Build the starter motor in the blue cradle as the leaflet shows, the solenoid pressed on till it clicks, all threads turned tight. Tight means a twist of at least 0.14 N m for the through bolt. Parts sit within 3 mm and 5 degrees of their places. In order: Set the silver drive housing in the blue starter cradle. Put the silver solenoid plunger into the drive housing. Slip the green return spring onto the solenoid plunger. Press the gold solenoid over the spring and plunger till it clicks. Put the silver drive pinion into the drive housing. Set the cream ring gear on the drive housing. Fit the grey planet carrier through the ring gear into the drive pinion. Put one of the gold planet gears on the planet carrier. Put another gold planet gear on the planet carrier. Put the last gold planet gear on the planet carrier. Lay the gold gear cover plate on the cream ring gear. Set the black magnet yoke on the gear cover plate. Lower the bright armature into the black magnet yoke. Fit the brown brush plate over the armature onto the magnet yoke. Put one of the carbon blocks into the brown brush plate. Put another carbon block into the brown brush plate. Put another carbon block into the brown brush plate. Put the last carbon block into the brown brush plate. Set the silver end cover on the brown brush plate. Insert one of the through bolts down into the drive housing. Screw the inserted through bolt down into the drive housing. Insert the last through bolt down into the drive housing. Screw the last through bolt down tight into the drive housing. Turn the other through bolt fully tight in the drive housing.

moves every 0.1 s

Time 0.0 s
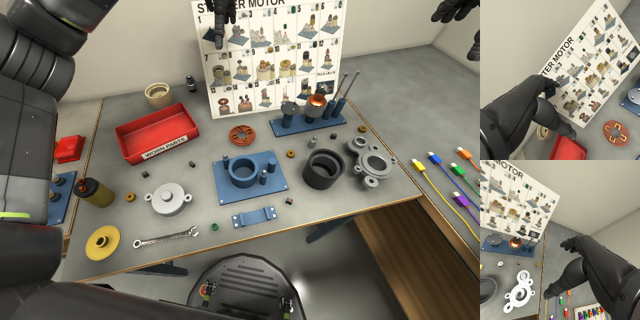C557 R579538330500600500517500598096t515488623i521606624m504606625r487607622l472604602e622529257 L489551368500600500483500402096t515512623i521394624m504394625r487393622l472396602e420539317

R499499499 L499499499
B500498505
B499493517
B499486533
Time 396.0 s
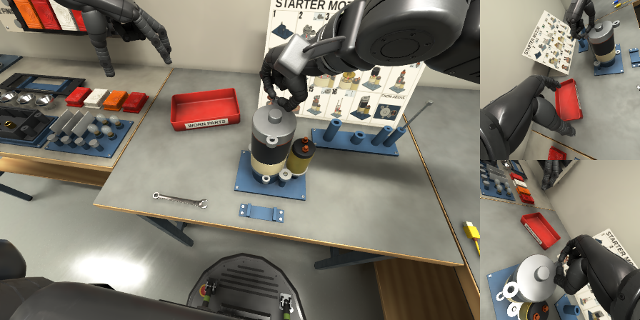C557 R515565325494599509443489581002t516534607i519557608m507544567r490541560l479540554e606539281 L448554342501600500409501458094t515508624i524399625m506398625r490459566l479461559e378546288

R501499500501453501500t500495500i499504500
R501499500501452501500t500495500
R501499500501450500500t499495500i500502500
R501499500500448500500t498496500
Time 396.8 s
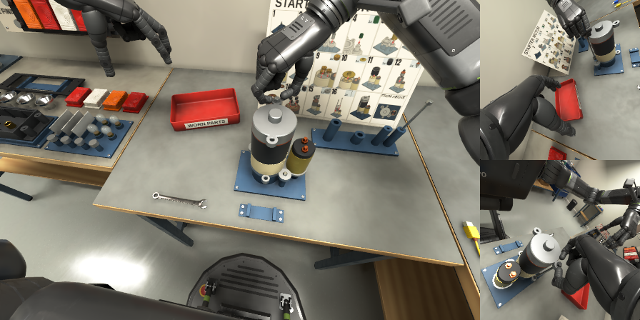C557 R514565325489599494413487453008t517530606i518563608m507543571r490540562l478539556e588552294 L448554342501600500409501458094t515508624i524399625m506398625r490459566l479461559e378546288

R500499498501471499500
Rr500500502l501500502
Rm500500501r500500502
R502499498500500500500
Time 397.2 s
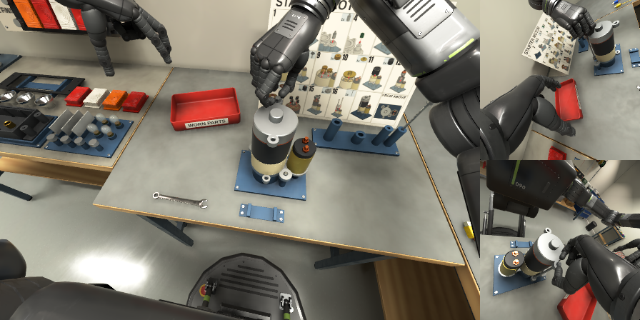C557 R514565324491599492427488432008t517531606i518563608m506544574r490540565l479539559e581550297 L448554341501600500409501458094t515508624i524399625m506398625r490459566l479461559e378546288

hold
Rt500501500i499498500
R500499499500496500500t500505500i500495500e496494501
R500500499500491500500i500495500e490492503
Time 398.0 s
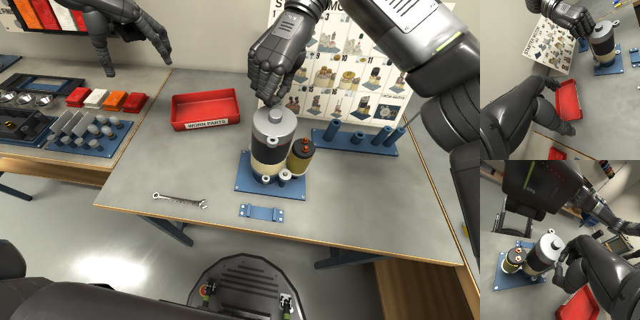C557 R513566325492599490437488424003t517532606i519555608m506544574r490540566l479539560e577549298 L448554342501600500409501458094t515508624i524399625m506398625r490459566l479461559e378546288

R502499499500519500500t501506498i501497498m500500499r500500499l500500498
R503499500500540500500t501510496i501495496m500500497r500500497l500500497e542505484
R503499500500554500500t501510495i501493495l501500497
R502499499500558500500t501510495i501491495m500500497r500500497l501501497
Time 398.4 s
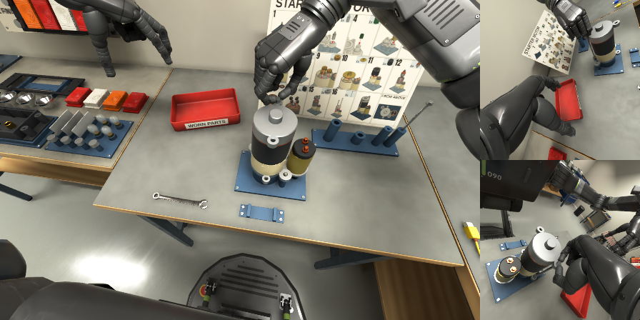C557 R514566325490599494413489452001t517534606i519556607m506544572r490540564l479539558e592550292 L448554341501600500409501458094t515508624i524399625m506398625r490459566l479461559e378546287

R502499498500557501500i502491496m500500497r500500497e547492470
R501499498500555501500t502510495m500500497l500500498
R501499498500553501500m500500497r500500497l500500498
R500500497501549501500
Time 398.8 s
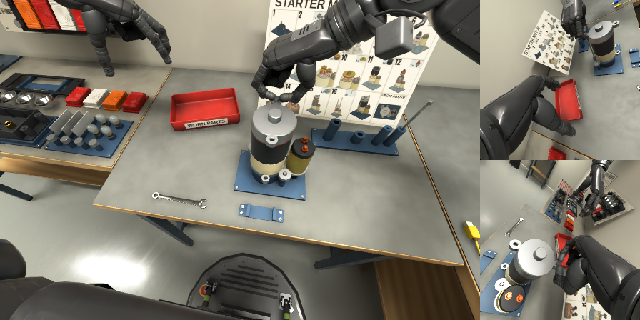C557 R514565326490599504408489536001t516534607i520556608m506544568r490540560l479539555e607544281 L448554341501600500409501458094t515508624i524399625m506398625r490459566l479461559e378546288

R500500497501547501500i500491495m500500497r500501497l500501498
R500500496500547500500
R499500497500548500500e482486512
R499499498501537500500m500501497r500501498l500501498
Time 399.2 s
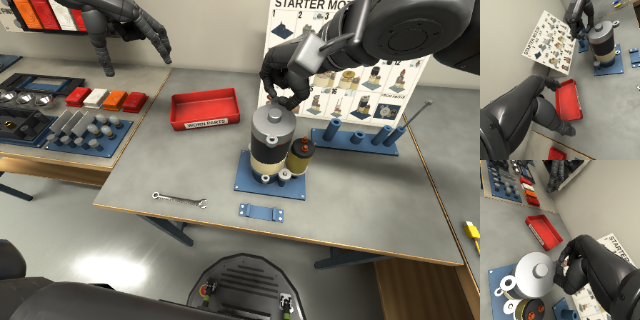C557 R515565326494599510450489586001t516534607i519556608m506544565r490541558l479540553e606535280 L448554342501600500409501458094t515508624i524399625m506398625r490459566l479461559e378546288

R499499498501519501500
hold
Rt503509495r499502499
hold
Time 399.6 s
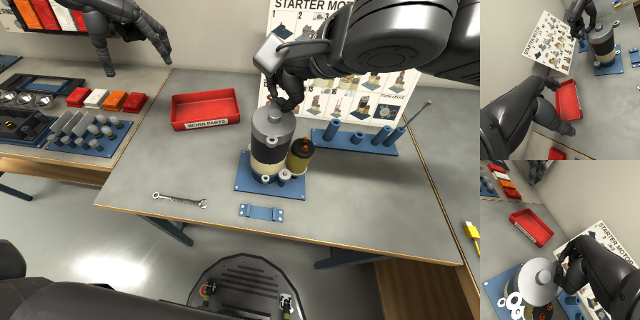C557 R515565326495599511465488593001t516534607i519556608m506545563r490542556l478541551e603534282 L448554342501600500409501458094t515508624i524399625m506398625r490459566l479461559e378546288

Rt502507497i501494497r500501500
R499499499500499500500t500502499i500498499r500499500
R499499499500494500500t500499500i500501500
R499500499500477500500t500498500i500502500r500499500
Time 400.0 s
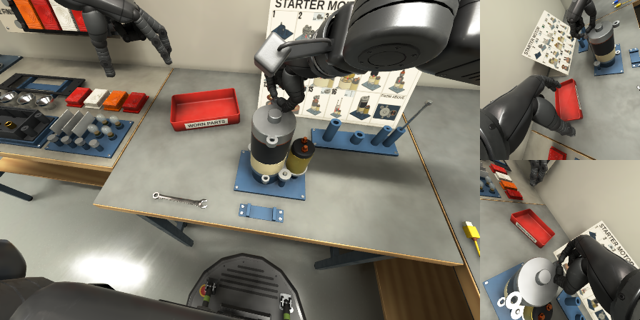C557 R515565326495599511462488592002t516534607i519556608m506545563r490542556l478541551e604535282 L448554342501600500409501458094t515508624i524399625m506398625r490459566l479461559e378546288

R499500499500461499500t501498500i500503500
R500500500500453500500t500497500i499503500
R501499500500452501500t500495501i499504500
R501499500500451501500t500495500
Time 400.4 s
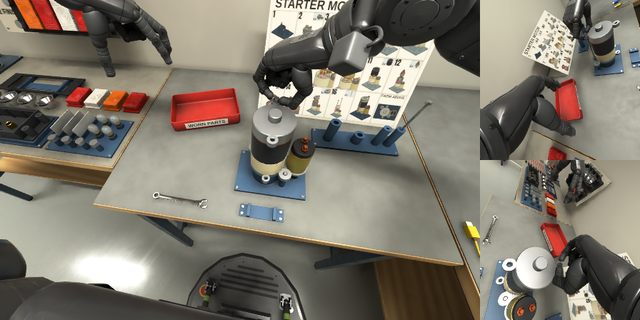C557 R514566326491599506417489554007t516531606i518560608m506545563r490541556l478541551e608544281 L448554342501600500409501458094t515508624i524399625m506398625r490459566l479461559e378546288

R499499500501450501500t500497500i500503500m500500502r500500502l500499501
R499499499501448500500t501501500m500499505
R499499498500446500500t501503500m500498507r500499506l501498505
R499499498500445500500m500499507r500499504l501499504
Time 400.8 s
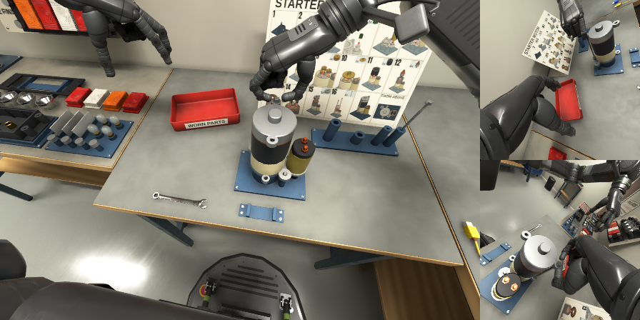C557 R514565326489599499401489494010t517529607i518562608m506544566r490541558l478540552e597552289 L448554342501600500409501458094t515508624i524399625m506398625r490459566l479461559e378546288

R499499498500445500500m500500506e448497526
R500499498500456500500r500500502l500500502
R500499498500477500500r500500502
Rm500500501l500500502
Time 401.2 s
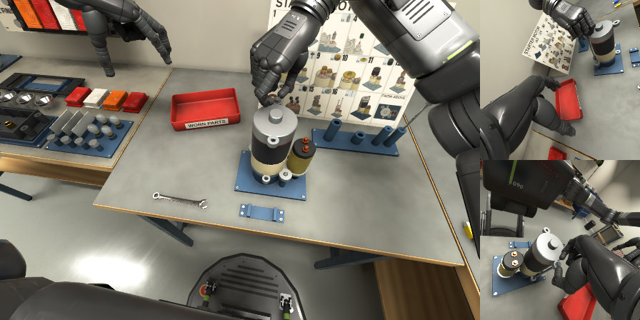C557 R513565325491599491427487433007t517531606i518563608m506544573r490540563l478539556e581551297 L448554341501600500409501458094t515508624i524399625m506398625r490459566l479461559e378546287

Rm500500501r500500502
Rr500500502l500500502
R501499499501499500500t500503500i500496500m500500501r500500503l501500502
R500499498501494500500t500505500i500494500e496493501
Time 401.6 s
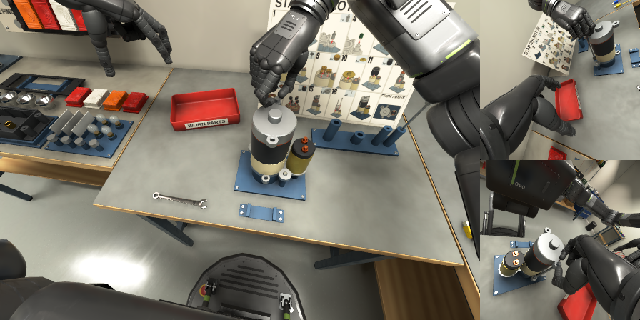C557 R513565325491599491428487432007t517531607i518562608m506543574r490540565l478539559e581551297 L448554342501600500409501458094t515508624i524399625m506398625r490459566l479461559e378546288

R501499498500490500500
R501499498500490500500t500499500i501494500
R500500498500493500500i501494499
R500500498500498500500t501500499i501498499
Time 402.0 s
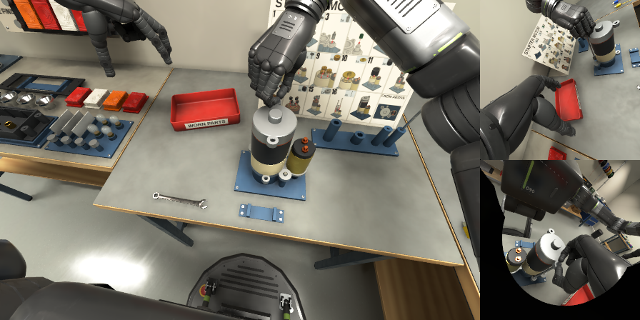C557 R514565324492599490437487424002t517532607i519555609m506543574r490540566l479539559e578549298 L448554342501600500409501458094t515508624i524399625m506398625r490459566l479461559e378546288

R501500499500506500500t501505497i501497497m500500498r500500498l500500499
R502500500500526500500t501510495i501494495m500500497r500500497l500500497
R502500500500545499500t501510495i501492495e547504481
R503499499500556500500t501510495i501491495m500500497r500500497
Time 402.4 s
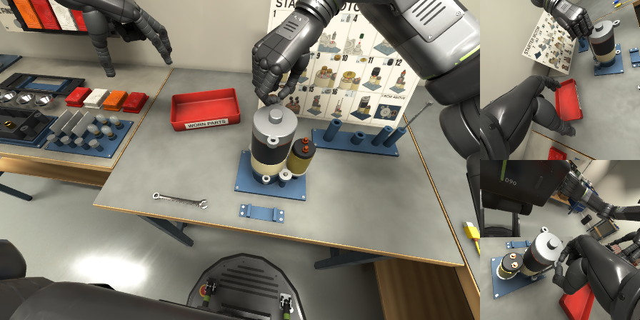C557 R514566325490599493415488448001t517534606i519556608m506543572r490540564l479539557e587550294 L448554341501600500409501458094t515508624i524399625m506398625r490459566l479461559e378546287

R502499498501558500500m500500497r500500497l501500498
R502499498500556501500m500500497l501501498e544488470
R502499498500554501500m500500497r500500497l501501498
R501499498500551501500m500500497r500500497l500500498
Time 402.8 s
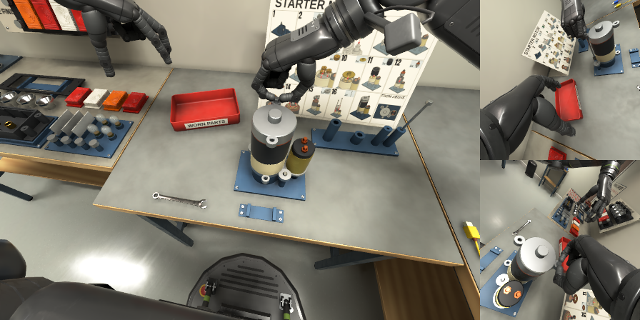C557 R514566326489599502404489524001t517534606i519556608m507544568r490540561l479540555e605546283 L448554342501600500409501458094t515508624i524399625m506398625r490459566l479461559e378546288

R501499498501548501500
R501499498501547500500m500500497r500501497l500500498
R501500497500548500500e491479503
R500499498500547500500e480490515
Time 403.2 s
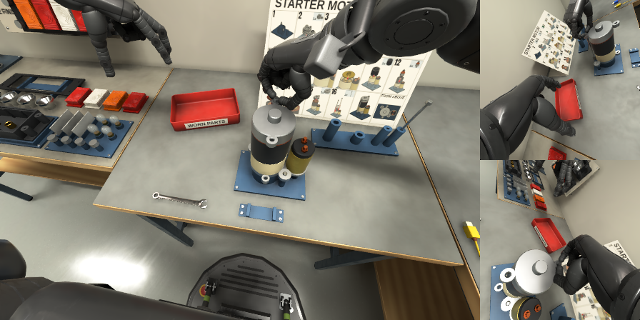C557 R515565326493599509440489579001t516534606i518556608m507544565r491541558l479540552e607536279 L448554342501600500409501458094t515508624i524399625m506398625r490459566l479461559e378546288

R500499498501532500500m500501498r499501499l500501499
hold
R500499499501503500500
Rr500501499l500501499
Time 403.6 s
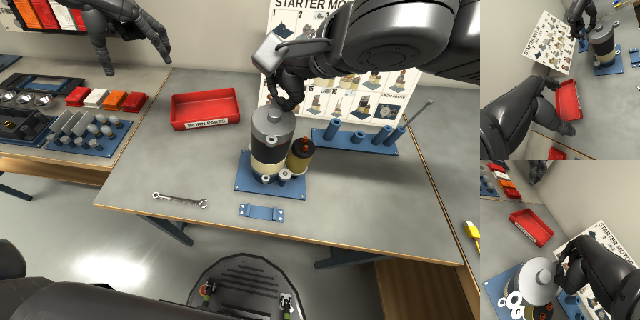C557 R515565326496599511465488593001t516534606i518556608m507545563r490542557l479541552e603534282 L448554342501600500409501458094t515508624i524399625m506398625r490459566l479461559e378546288

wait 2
Rt503508496i502491496
Rt502504498i501496498
Rt500499500i500501500
hold
Rt500498500i499502500
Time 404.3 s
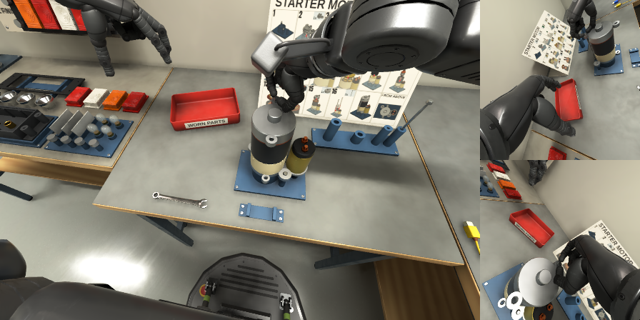C557 R515565326496599512465488593003t515533606i519557608m507545563r490542556l478542551e603534282 L448554342501600500409501458094t515508624i524399625m506398625r490459566l479461559e378546288

Rt500497500i499503500
Rt500495501i499504500
Rt501494501i499506500m500499505r500499504l500498504
Rt502495500m500498507l500499503
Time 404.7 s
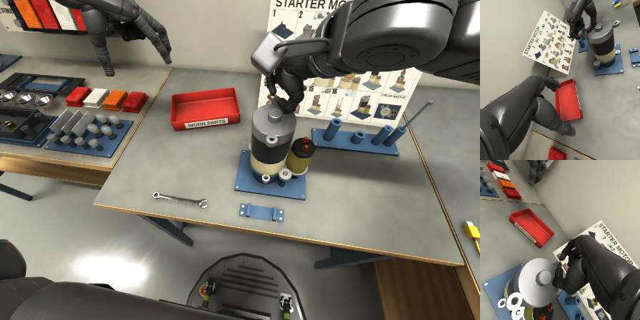C557 R515565326496599512465488593009t516529606i518562608m507544565r490542558l478541553e603534283 L448554342501600500409501458094t515508624i524399625m506398625r490459566l479461559e378546288

Rm500498508r500500505l501498506
Rt502497500m500500506r500499505l500500503
Rt502498501m500501504r500500504l500500503
Rt502499501m500501503l500500502
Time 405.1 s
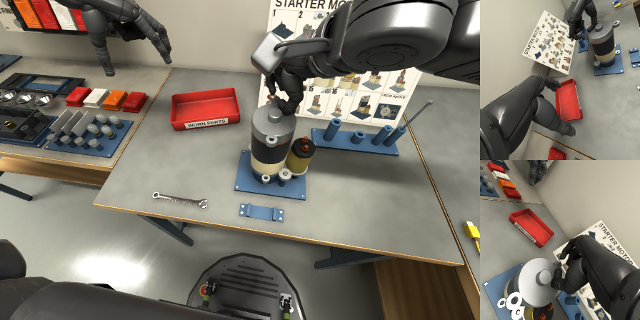C557 R515565326496599512465488593012t518527606i517564608m507543573r490541563l478540557e603534283 L448554342501600500409501458094t515508624i524399625m506398625r490459566l479461559e378546288

R501495498r500500502
R501489498500500500500t501500501
R500488499t499501500l500500501
R500493499t499503500r500499501
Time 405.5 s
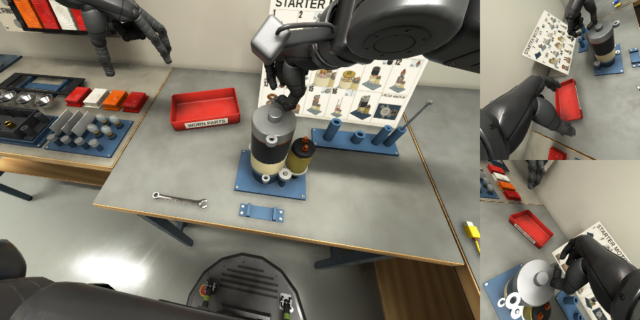C557 R515562326496599511465488593011t518527607i517564608m507543574r490541565l478540558e603533282 L448554342501600500409501458094t515508624i524399625m506398625r490459566l479461559e378546288

Rt499503500
Rl501499501
hold
R504499499t500499500i500501500
R514500500499499500500
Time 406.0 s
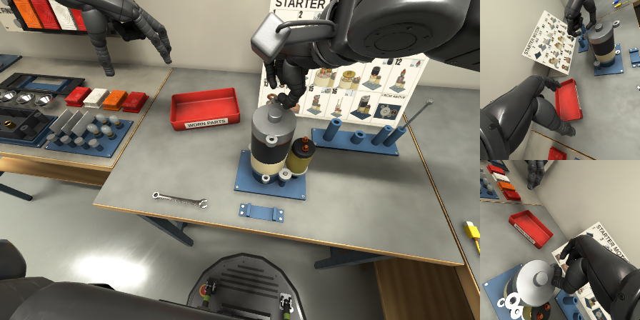C557 R515562326496599511465488593009t518530607i517564608m507543574r490540566l479539560e603533282 L448554342501600500409501458094t515508624i524399625m506398625r490459566l479461559e378546288

R527501502499498501500
R542503504498497502500
R551504505498496502500
R556504505498495501500
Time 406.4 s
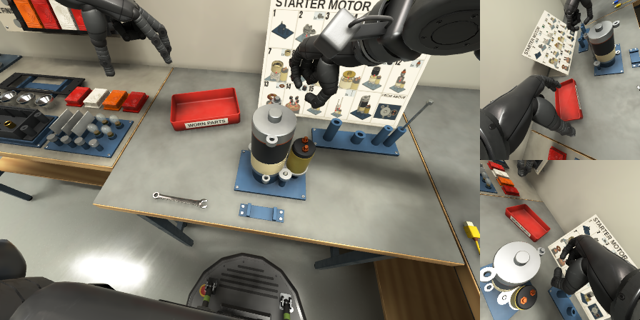C557 R527563327494599509462489592011t518529607i517565608m507543574r490540566l479539560e614539273 L448554342501600500409501458094t515508624i524399625m506398625r490459566l479461559e378546288

R556503505498495501500
R556504505498495501500e526514464
R556504506498496501500e522510465
R556505505497496501500
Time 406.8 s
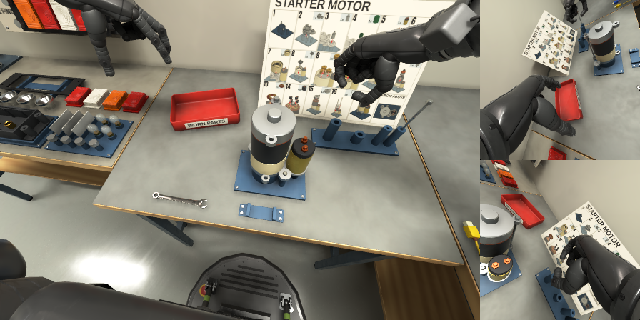C557 R553565330492600505455491589011t518529607i517565608m507543574r490540566l479539560e625545258 L448554342501600500409501458094t515508624i524399625m506398625r490459566l479461559e378546288

R556504505497495501500
R556504506498495501500
R556504506498495501500
R555504505498495501500
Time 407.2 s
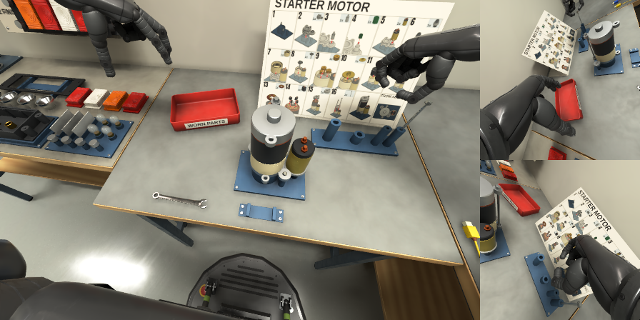C557 R573567332490599502450493586011t518529607i517565608m507543574r490540566l479539560e630549249 L448554342501600500409501458094t515508624i524399625m506398625r490459566l479461559e378546288

R554504505498496501500
R552504505498496501500
R545505504498496501500e500500500
R529508503499497501500e500501500
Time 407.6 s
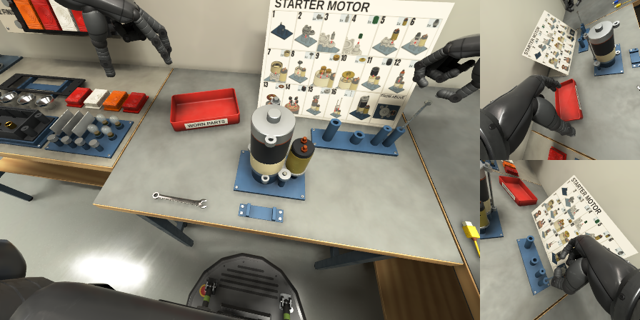C557 R597570335487599497444495583011t518529607i517565608m507543574r490540566l479539560e631551247 L448554342501600500409501458094t515508624i524399625m506398625r490459566l479461559e378546288

R514510501e501501498
R504508500500499499500e500503501
Re500499500
R499498499
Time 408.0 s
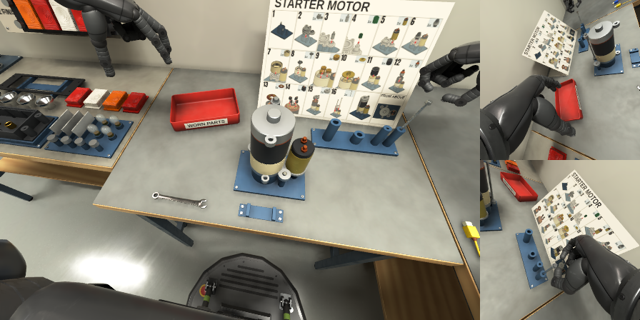C557 R600573335487599497443495582011t518529607i517565608m507543574r490540566l479539560e631551246 L448554342501600500409501458094t515508624i524399625m506398625r490459566l479461559e378546288

hold
hold
R498503499
R496509498
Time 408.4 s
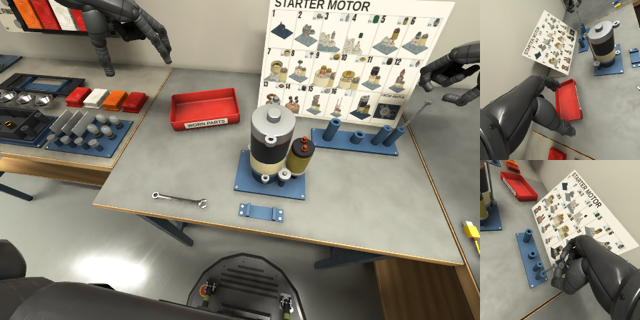C557 R600573335487599497443495582011t518529607i517565608m507543574r490540566l479539560e631551246 L448554342501600500409501458094t515508624i524399625m506398625r490459566l479461559e378546288

R497512497499501501500
R499510498
R500506499500500500500
hold
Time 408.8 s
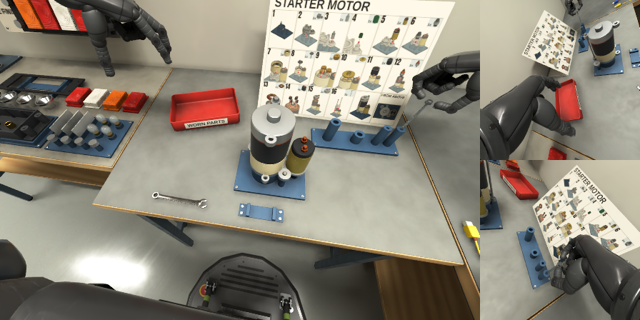C557 R599577335486599496444496582011t518529607i517565608m507543574r490540566l479539560e631553245 L448554342501600500409501458094t515508624i524399625m506398625r490459566l479461559e378546288

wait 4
R499498499
R498498499
hold
hold
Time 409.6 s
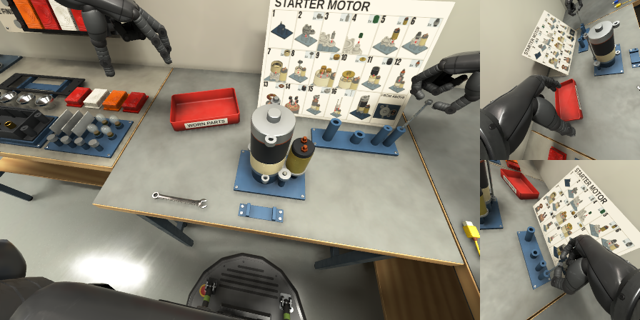C557 R599577335487599496443496582011t518529607i517565608m507543574r490540566l479539560e631553245 L448554342501600500409501458094t515508624i524399625m506398625r490459566l479461559e378546288

hold
R501499500t500504500i501495500
Rt500505500i501494500
hold
Rt500503500i501494500
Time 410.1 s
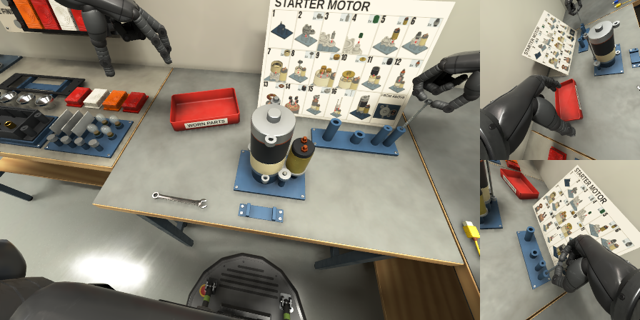C557 R599577335487599496443496582004t518533607i518560608m507543574r490540566l479539560e631553245 L448554342501600500409501458094t515508624i524399625m506398625r490459566l479461559e378546288

Ri501494500
Rt500502500i501494500
Rt500499499i500498498
Rt500504497i500496496m500500498r500501498l500501498
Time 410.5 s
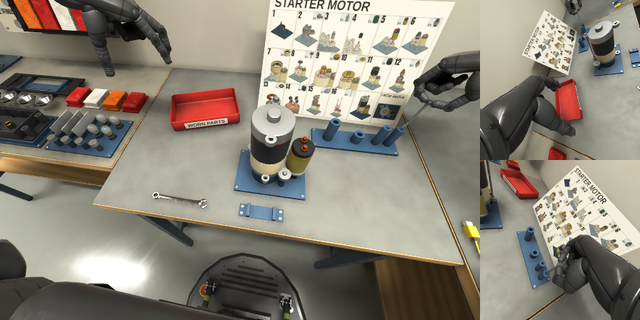C557 R599577335487599496443496582002t518533607i519556609m507543574r490540566l479539560e631553245 L448554342501600500409501458094t515508624i524399625m506398625r490459566l479461559e378546288

Rt501508495i501493494m500500497r500500497l500500497
Rm500500497l501500497
R500497499t501506497i501493497m500500497r500500497l501500498
R500488499t500503499i501495498m500500497r500500497l500500498
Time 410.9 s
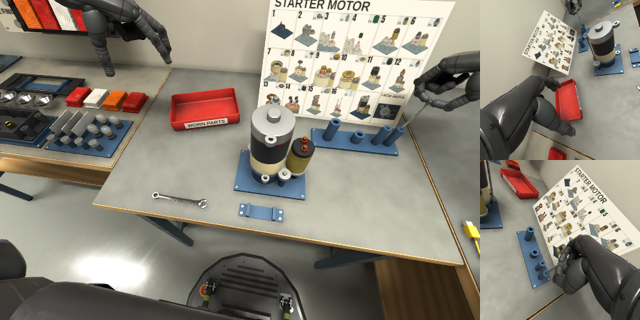C557 R599577335487599496443496582001t518534606i519556608m507544570r490540562l479539556e631553245 L448554342501600500409501458094t515508624i524399625m506398625r490459566l479461559e378546288

R500477499m500500497l500501498
R499469500r499501499
R499465499
R496463498
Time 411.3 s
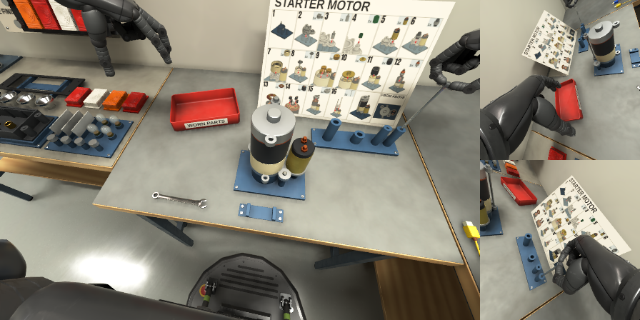C557 R599565335487599496443496582001t518534606i519556608m507544568r490541561l479540555e630549248 L448554342501600500409501458094t515508624i524399625m506398625r490459566l479461559e378546288

R491464496
R476470491500499500500
R462475485500498500500
R452478481500497500500e498489502
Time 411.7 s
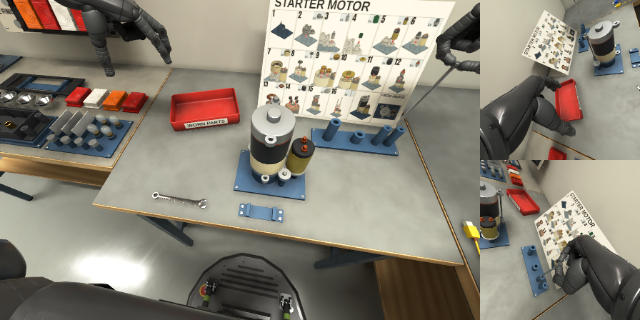C557 R591554332487599496442496582001t518534607i519556608m507543568r490541561l479540555e629545250 L448554342501600500409501458094t515508624i524399625m506398625r490459566l479461559e378546288

R450478480
R451479481500498500500
R452480482500498500500
R452480482500498501500
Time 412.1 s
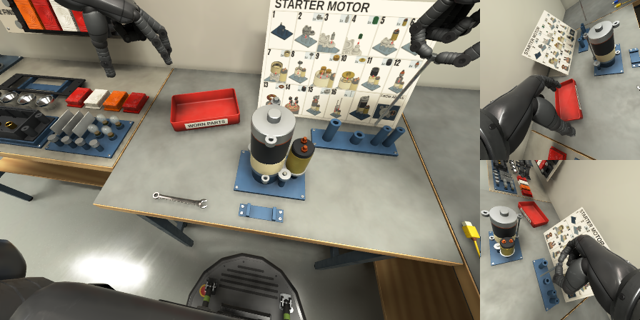C557 R568545324488599496440496580001t518534607i519556608m507543568r490541561l479540555e627541253 L448554342501600500409501458094t515508624i524399625m506398625r490459566l479461559e378546288

R451479481500498501500
R451479480500497500500e488481517
R452479481e486480517
R452479481499498500500e483479519
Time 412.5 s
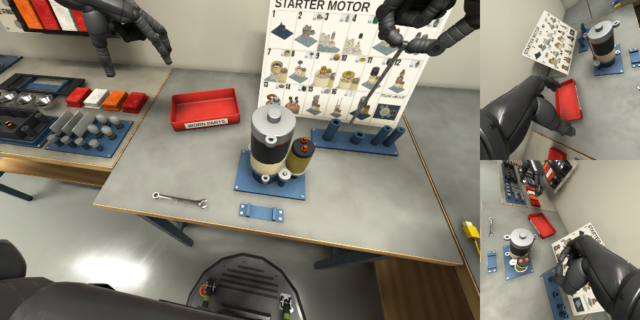C557 R548537316488599495437496578001t518534607i519556608m507543568r490541561l479540555e623534260 L448554342501600500409501458094t515508624i524399625m506398625r490459566l479461559e378546288

R452479481500498501500e480478520
R453480481500498501500e480477517
R453479481500498501500
R452479481500498500500
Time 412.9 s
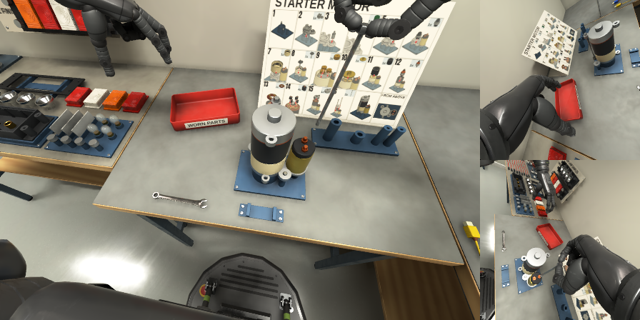C557 R528529308488599495435496576001t518534607i519556608m507544568r490541561l479540555e614524267 L448554342501600500409501458094t515508624i524399625m506398625r490459566l479461559e378546288

R452480481500497500500
R458486483
R465493486500498501500
R479504491
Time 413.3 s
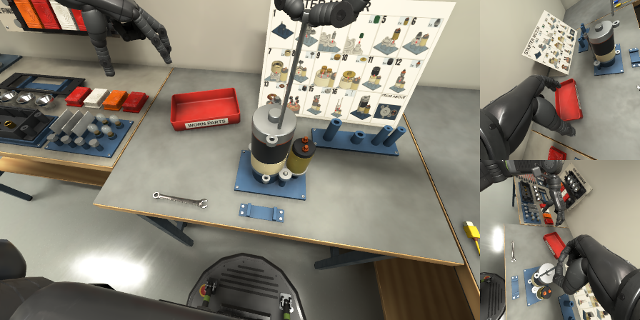C557 R512524302488599494433496574001t518534607i519556608m507544568r490541561l479540555e603515273 L448554342501600500409501458094t515508624i524399625m506398625r490459566l479461559e378546288

R492511495
R500510498
hold
hold
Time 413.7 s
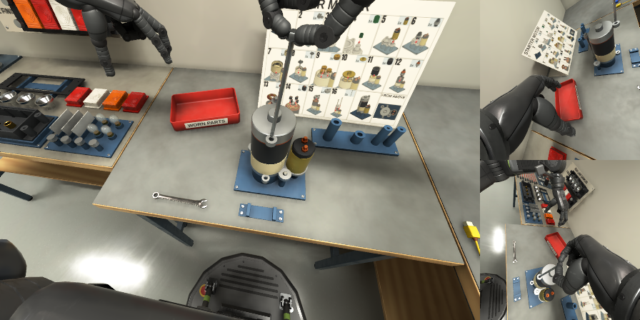C557 R510528302487599494433496574001t518534607i519556608m507544568r490541561l479540555e603516274 L448554342501600500409501458094t515508624i524399625m506398625r490459566l479461559e378546288

hold
hold
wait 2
R502499498
R502499498
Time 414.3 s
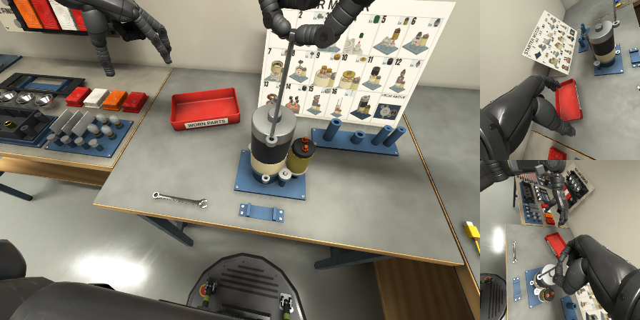C557 R511528302487599494433496574001t518534607i519556608m507544568r490541561l479540555e603516274 L448554342501600500409501458094t515508624i524399625m506398625r490459566l479461559e378546288

hold
hold
R500501499500500498500
R498502499500500497500e496494500
